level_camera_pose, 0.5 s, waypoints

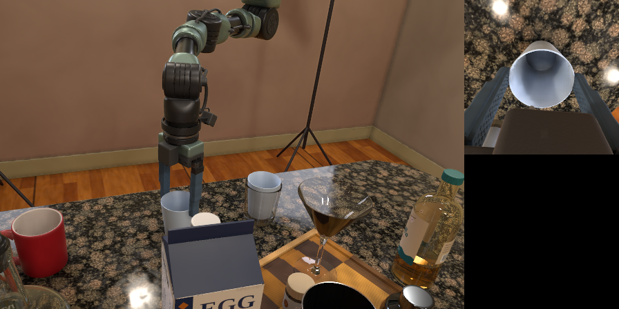R -67 437 615, 0 100 0, -77 0 64, 71. Camera 1441, 4 47 88, 100 -9 0
R483609404500600500423500564071

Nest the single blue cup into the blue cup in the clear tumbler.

R484603404500600500423500564070
